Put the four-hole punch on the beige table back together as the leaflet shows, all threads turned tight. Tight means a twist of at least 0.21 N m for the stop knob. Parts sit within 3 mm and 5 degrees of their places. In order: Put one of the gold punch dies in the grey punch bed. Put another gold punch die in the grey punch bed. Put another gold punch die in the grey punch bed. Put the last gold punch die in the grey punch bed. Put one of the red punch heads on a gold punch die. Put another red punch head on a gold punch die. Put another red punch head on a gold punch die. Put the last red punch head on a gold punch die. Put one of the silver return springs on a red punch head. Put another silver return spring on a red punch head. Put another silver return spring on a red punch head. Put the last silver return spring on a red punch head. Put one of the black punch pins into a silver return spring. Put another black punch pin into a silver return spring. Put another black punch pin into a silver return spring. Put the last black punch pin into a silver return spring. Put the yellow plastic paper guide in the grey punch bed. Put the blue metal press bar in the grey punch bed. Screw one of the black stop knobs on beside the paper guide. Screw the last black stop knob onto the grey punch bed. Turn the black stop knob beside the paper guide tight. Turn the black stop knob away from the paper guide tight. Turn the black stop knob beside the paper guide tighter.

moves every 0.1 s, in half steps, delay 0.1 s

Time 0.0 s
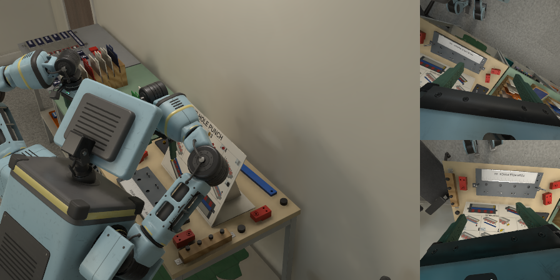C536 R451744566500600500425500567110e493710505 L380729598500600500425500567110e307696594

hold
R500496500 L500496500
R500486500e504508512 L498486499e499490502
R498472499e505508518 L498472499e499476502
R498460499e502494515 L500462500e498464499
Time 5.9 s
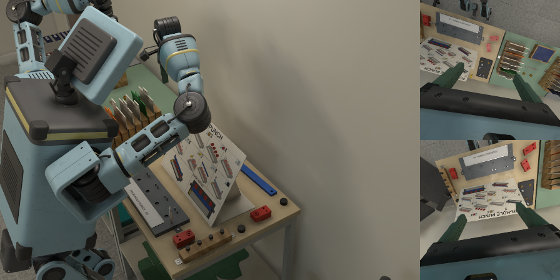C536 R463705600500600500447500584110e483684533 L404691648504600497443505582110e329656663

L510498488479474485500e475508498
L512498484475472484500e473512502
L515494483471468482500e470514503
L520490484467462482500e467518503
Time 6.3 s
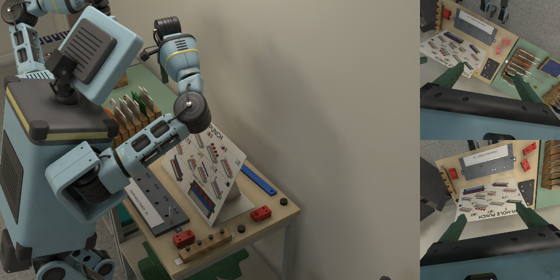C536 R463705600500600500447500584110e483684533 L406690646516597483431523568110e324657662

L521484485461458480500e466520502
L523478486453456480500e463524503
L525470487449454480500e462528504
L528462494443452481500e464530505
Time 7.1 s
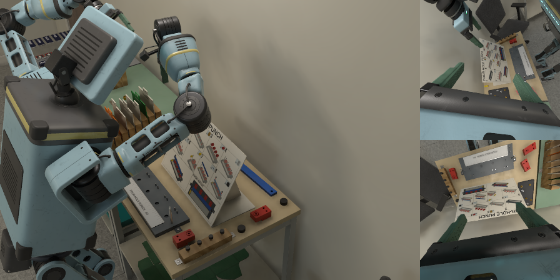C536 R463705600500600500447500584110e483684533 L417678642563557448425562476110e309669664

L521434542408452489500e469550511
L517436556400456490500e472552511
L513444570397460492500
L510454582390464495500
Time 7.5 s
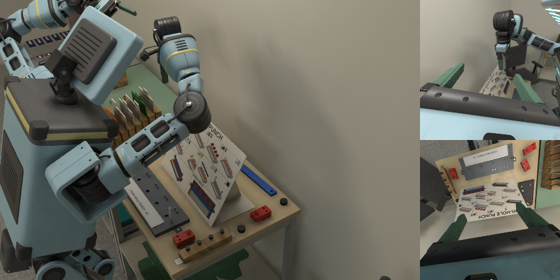C536 R463705600500600500447500584110e483684533 L421666649583521449445536425110e302679666

L509466591384468496500
L508484600382474497500
L509504602381478498500
L512528602380480500500
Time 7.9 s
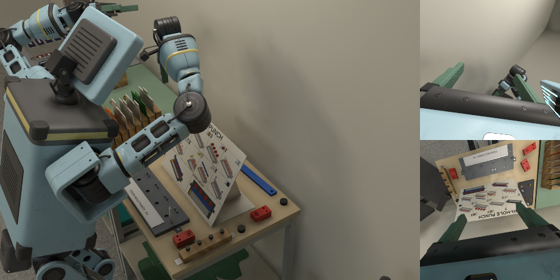C536 R463705600500600500447500584110e483684534 L424657669595480475469454417110e299690670

L516550595379482502500
L521572584379486505500
L525592570381486506500e518544521
L528608553383486509500e521538520
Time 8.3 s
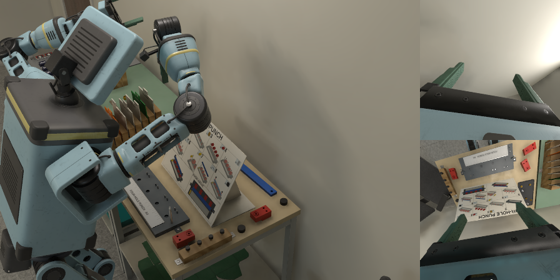C536 R463705600500600500447500584110e483684534 L427665687596474506477407472110e301702674

L528620534388486513500e525534520
L526632511394486519500e527532521
L523636493399484522500e531530519
L518638476408484527500e532528520
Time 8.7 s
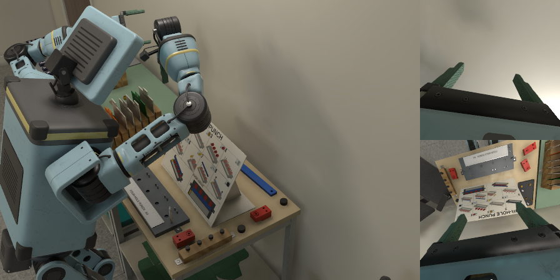C536 R463705600500600500447500584110e483684533 L434693696595505530485421559110e307710678

L508636460414482531500e535522520
L499632450421480536500e536516518
L489622439431480539500e537510516
L479610432438480542500e535508515
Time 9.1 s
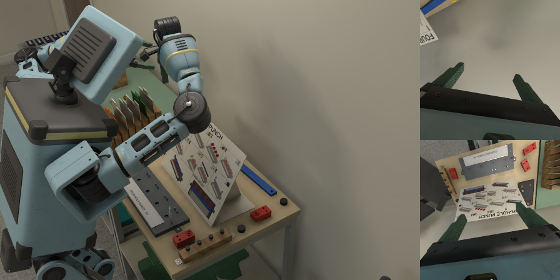C536 R463705600500600500447500584110e483684533 L436722688585545526487470595110e314715682

L470600431446480544500e538506514
L461588433454480544500e535504512
L455576436461480544500e531498510
L450564440470482545500e531498510
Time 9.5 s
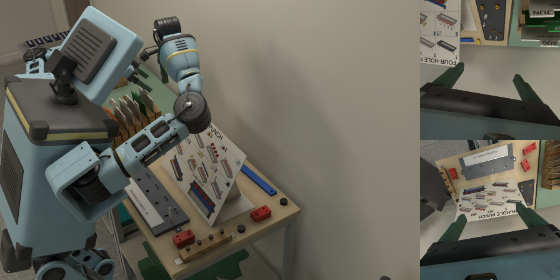C536 R463705600500600500447500585110e483684534 L429744674562577513475504597110e321716685

L447552448475484543500e530500509
L447544453481486542500e528496508
L447534460486486538500e525494506
L452524468490488534500e520492506
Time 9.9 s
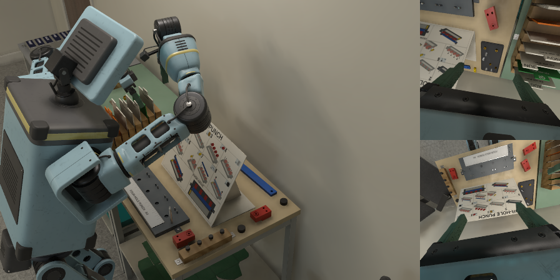C536 R463705600500600500447500584110e483684534 L418756662533594503460511591110e327715686

L456520472493490531500e520498506
L462512478496492526500e517496503
L467510484498492522500e512494503
L474504489499494516500
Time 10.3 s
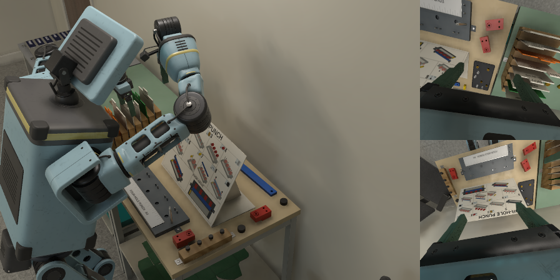C536 R463705600500600500447500585110e483684534 L408760656510599500451505587110e331714687

L479506492499496513500
L487502494499498509500
hold
L500500500
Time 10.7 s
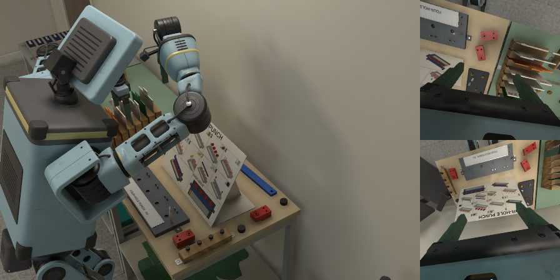C536 R463705600500600500447500584110e483684533 L404761655501600500447501585110e333714687

hold
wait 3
R497502501501500503500
R493502503502502504500
R491502504505504508500
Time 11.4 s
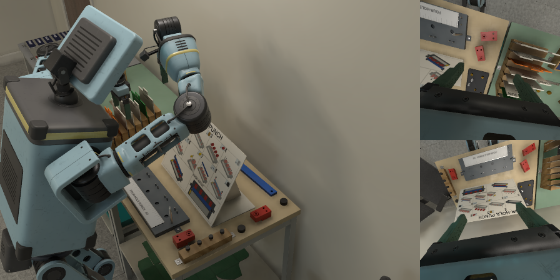C536 R463705600499600500447499585110e483684533 L403761655500600500447500585110e333714687

R485502505507506511500e506502490
R481504507508508514500e506502490
R479504508508510517500e507504488
R473500509510510522500e508504486
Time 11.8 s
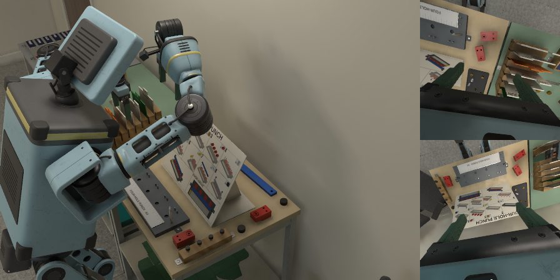C536 R460706601492600505451492587110e484685532 L403761655500600500447500585110e333714688

R469500509509512527500e511508483 L500500500
R466498509510516530500e512508481
R460492511509518534500e512510481
R458488511507520538500e513514480
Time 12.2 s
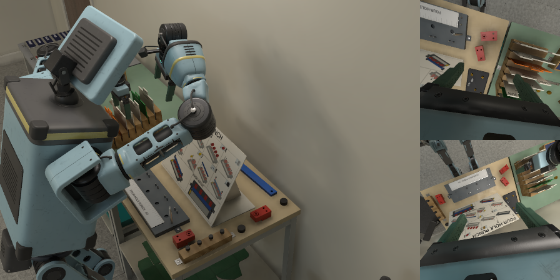C536 R453705603472595515465475590110e486686528 L403761655500600500447500585110e333714687

R456482510507524542500e513510475
R456476510506526546500e515514472
R455466507504528550500e515516472
R458460507501528555500e515514469
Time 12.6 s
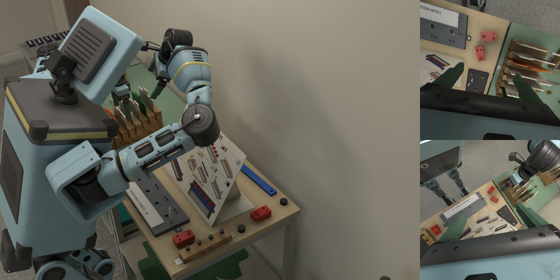C536 R443701606447580527492463593110e489688524 L403761655500600500447500585110e333714687

R461452509498530560500e514514471
R470446510493534564500e515520469
R479438508489534566500e514520466
R487430509487534570500e513516461
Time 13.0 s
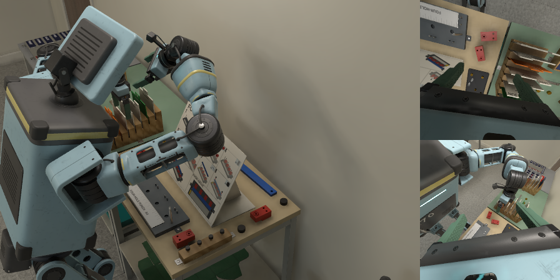C536 R435690608425552541530471591110e492692517 L403761655500600500447500585110e333714688

R501428510484534575500e512518462
R515426510479534579500e512522458
R530428512477534582500e510518457
R546434513473534585500e509520459
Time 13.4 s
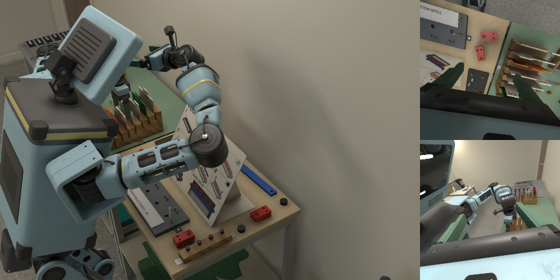C536 R436676609419518555557503582110e494695509 L403761655500600500447500585110e333714687

R563440513471532588500e508520458
R577450513470532590500
R591468512466532592500
R600486510468530593500
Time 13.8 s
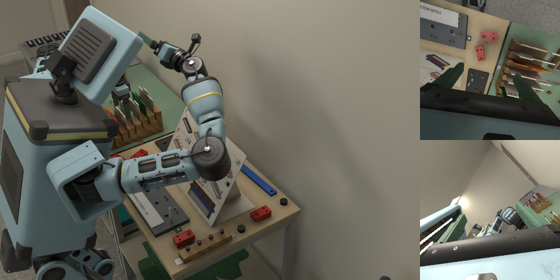C536 R449663612436483575555558560110e495699500 L403761655500600500447500585110e333714687

R609504507467530595500
R614522503466530596500
R614542496467530595500
R611564489465532594500
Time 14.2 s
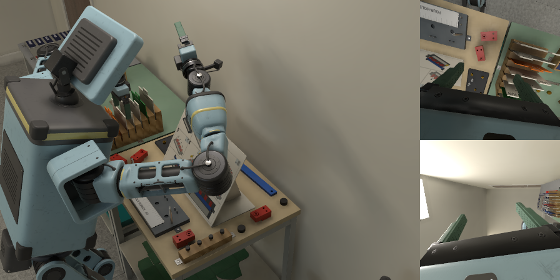C536 R475665613478471593501596530110e496703490 L403761655500600500447500585110e333714687

R604582480466534592500
R595598470467534590500e494520456
R584614460467534590500e493522458
R570620452467536586500e492514464
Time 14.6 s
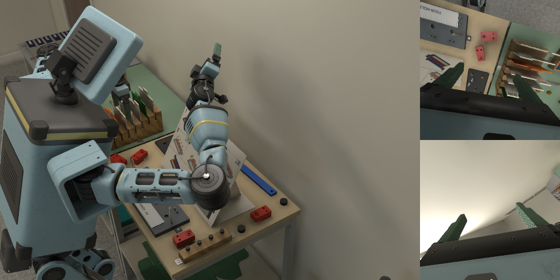C536 R496684608516494599442580515110e495707480 L403761655500600500447500585110e333714687

R553626441466538580500e491514461
R538630432467540576500e490512463
R523630422466540573500e488508466
R509624418466540569500e488506466
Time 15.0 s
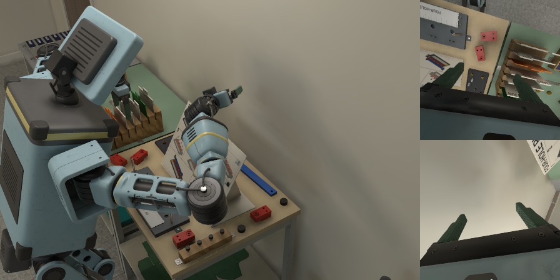C536 R506711594536533587410538523110e492710472 L403761655500600500447500585110e333714688

R494618411465540563500
R485610408464538558500
R475598404464536553500
R468586404466534547500
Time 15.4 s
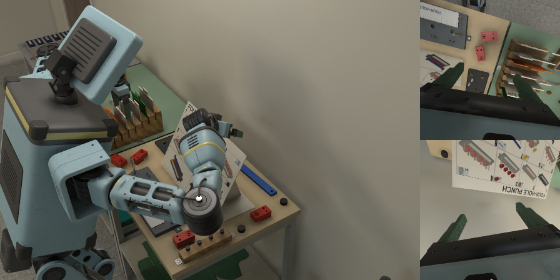C536 R504736574535569564411503545110e489712464 L403761655500600500447500585110e333714687

R462576406466534543500
R460564409467530538500
R459552415467528534500
R458542420468526529500
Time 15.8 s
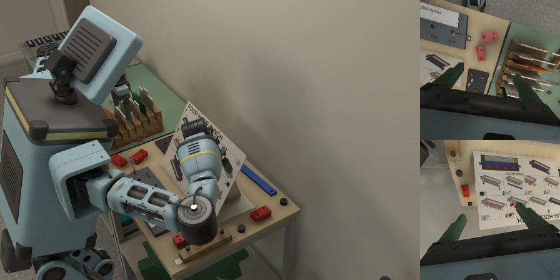C536 R497750556524588540424491564110e486713458 L403761655500600500447500585110e333714687

R461534426471522524500
R464526433473518521500
R466520441477516518500
R471514449479514515500
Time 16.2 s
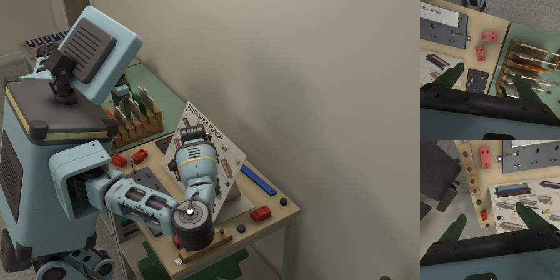C536 R487758538509599514439494579110e484713454 L403761655500600500447500585110e333714687

R475510456483512513500
R481508467485508509500
R485506474489506507500
R489502484492504505500
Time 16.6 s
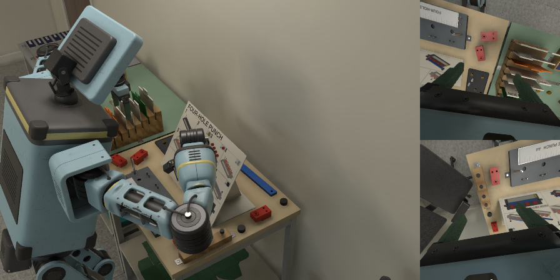C536 R482761529501600502446499584110e483714452 L403761655500600500447500585110e333714687

R496500491
R499500497
hold
hold
L508506503500508500460
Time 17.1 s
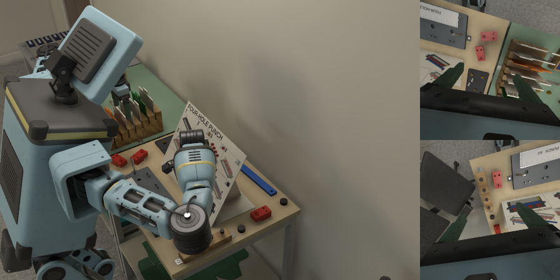C536 R481761527500600499447500585110e482714451 L403761655500600500447500585110e333714687

L517514503500518500460
L532526506500534500460
L547538508500548500460
L559548511501560498460e553514505
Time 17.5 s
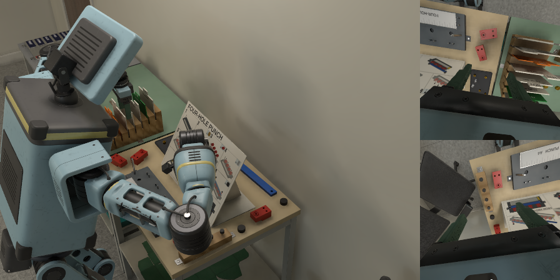C536 R481761528500600499447500585110e482714451 L407764655500600500460500591072e337715688

L566552511501568498460e556514505
L568552512501572498460
L568552512501572498470
L568556512501572498500
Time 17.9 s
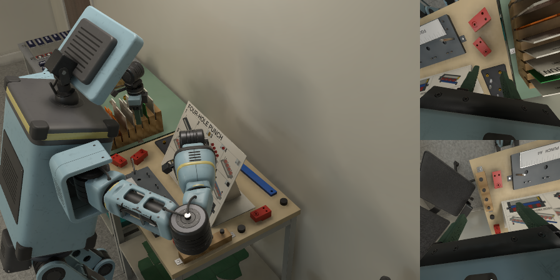C536 R481761528500600499447500585110e482714451 L419773657500600500500500600047e349719688

L568556512499572497500
L568554512499572497500
L565554513502570497500e558516487
L557552510502566497500
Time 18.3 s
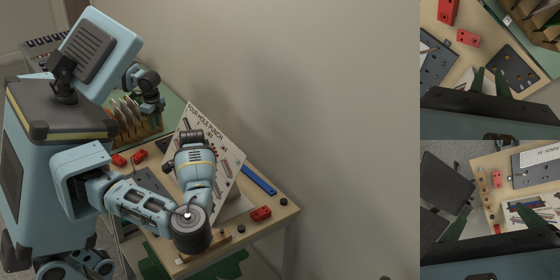C536 R481761528500600499447501585110e482714451 L435787660500600499557501582025e363725686

L547552508501558498500
L529562506500534500500
L517566503
L506554501
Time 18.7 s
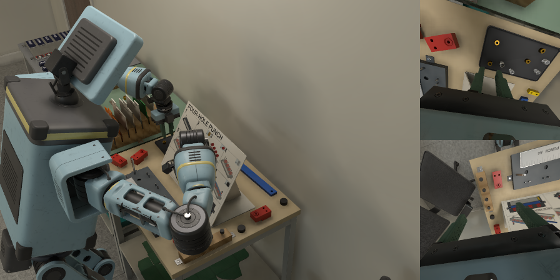C536 R481761528500600499447500585110e482714451 L445797661500600500584501554025e372729683

L502534501
L500516500501500498500
L500504500
hold
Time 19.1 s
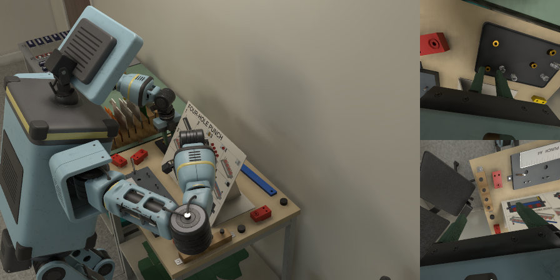C536 R481761528500600499447500585110e482714451 L446807662500600500585500552025e374733682

hold
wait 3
L499508497
L499516494500502500500
L499528490502502501500
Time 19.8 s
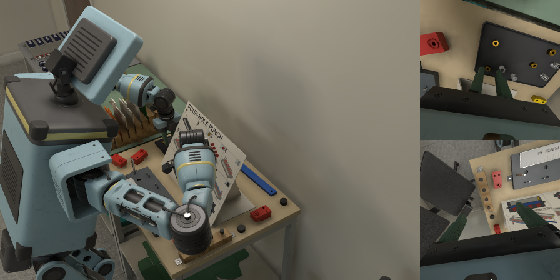C536 R481761528500600500447500585110e482714451 L446808661500600500585500553025e374733682

L502534489503502499500
L501530494e508508495
L499522497
L500510500
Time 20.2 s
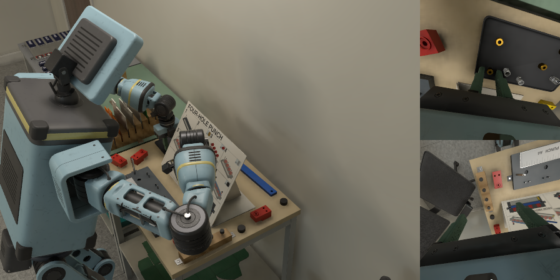C536 R481761528500600499447500585110e482714451 L446813660500600501586499551025e375736680

hold
hold
L500500500500500500475
hold
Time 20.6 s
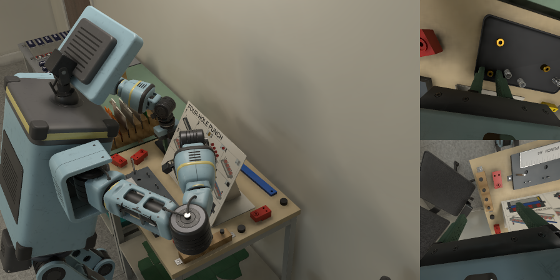C536 R481761528500600500447500585110e482714451 L446815660500600501586499551025e375736680

hold
hold
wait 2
L500488500
L500472500
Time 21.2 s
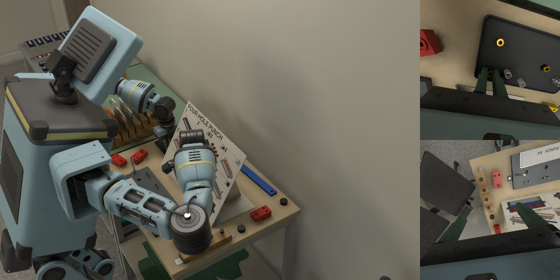C536 R481761528500600499447500585110e482714451 L446815660500600501586499551012e375736680

L502446501
L500426500
L500408500
L499398497e495452511
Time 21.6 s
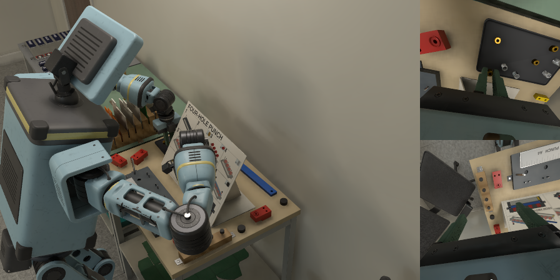C536 R481761528500600499447500585110e482714451 L446807660501600501586499551012e374732682

L500396493499502502500e499448509
L501400484499500502500
L502422456499486502500
L503448431500472500500
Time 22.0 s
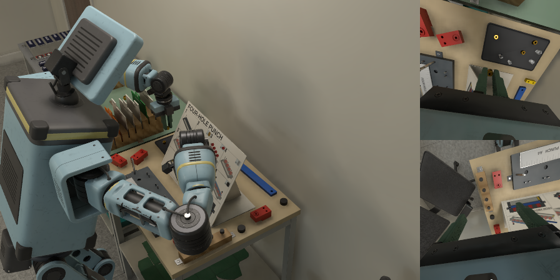C536 R481761528500600499447500585110e482714451 L446783658500600501586499551012e373722684

L504482411500458500500
L505510402499450502500
L504526399499450502500
L504528399499452502500e556516471
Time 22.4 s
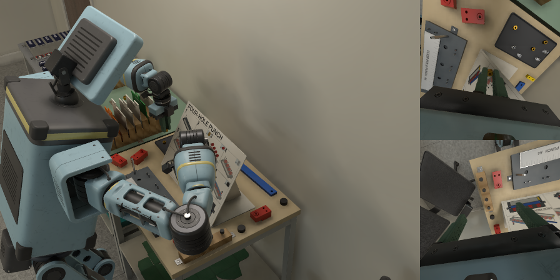C536 R481761528500600499447500585110e482714451 L447777640500600501568499573012e381721681

L504528399500454500500
L504530399500454500500
L503530398499454502500
L504528399499454502500
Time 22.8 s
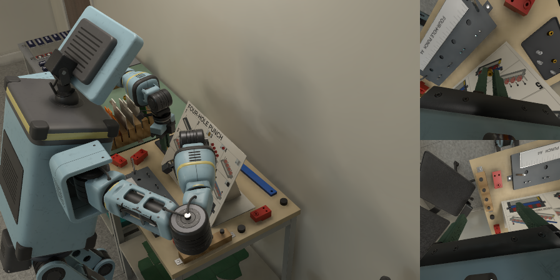C536 R481761528500600499447500585110e482714451 L448784618500600502539498592012e394726673

L504530399500454500500
L504530399500454500500
L504528399500454500500
L504528399500454500500e549528429
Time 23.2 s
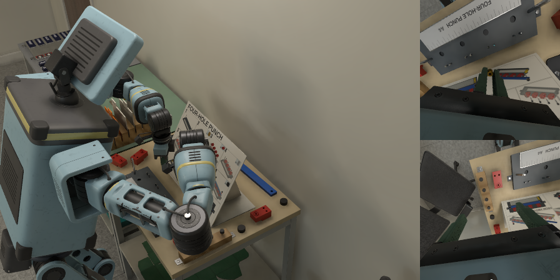C536 R481761528500600499447501585110e482714451 L448790596500600502505498600012e406733661

L504528399500454500500
L503528401500454500500
L501530404500450500500
L503530412500452500500
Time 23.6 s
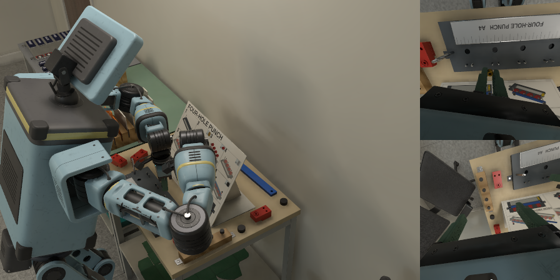C536 R481761528500600499447501585110e482714451 L449796574500600502472498596012e416740644

L503544431498468499500
L503558454498486499500
L501554479
L500534496
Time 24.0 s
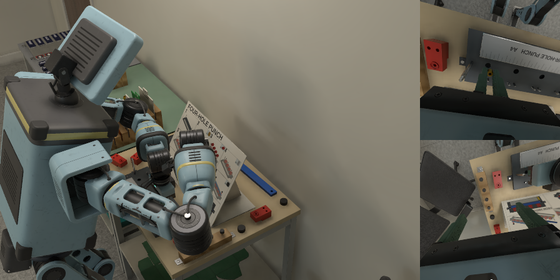C536 R481761527500600499447500585110e482714451 L449806559500600501449499586012e419748630

L500516500
hold
hold
hold
hold
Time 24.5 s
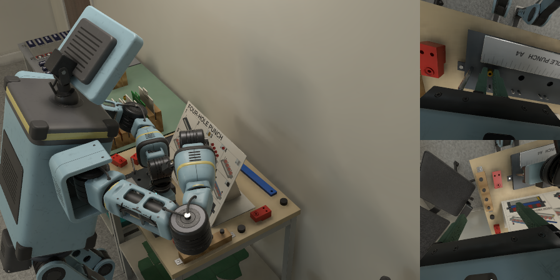C536 R481761528500600499447500585110e482714451 L449810558500600501449499586012e418750629

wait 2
L502504504
L504508505501500498500
L502512504e503498499
L500512500
L500508500
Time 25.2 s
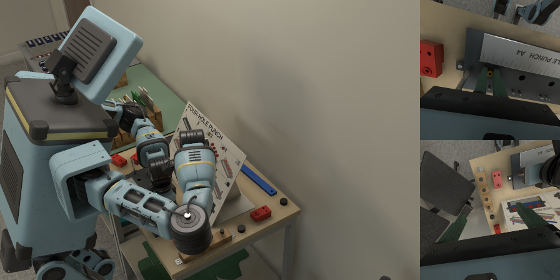C536 R481761528500600499447500585110e482714451 L450812559501600502449499586012e418750629

hold
hold
L500500500500500500510
L500500500500500500508
